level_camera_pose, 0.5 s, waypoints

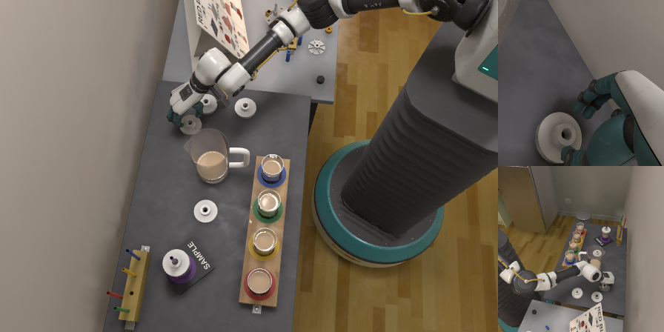R -182 1220 618, 0 100 0, -90 0 -43, 42, tips 15 19 124, 24 75 125, 6 76 125, -10 40 66, -21 39 59. Base. Camera 1275, 0 93 36, 100 0 0
R455805405500600500410500457042t500500500i500500500m500500500r500500500l500500500 B500500500

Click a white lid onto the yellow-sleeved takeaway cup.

R455812404500600500410500457024t500509500i500491500m500490500r500501500
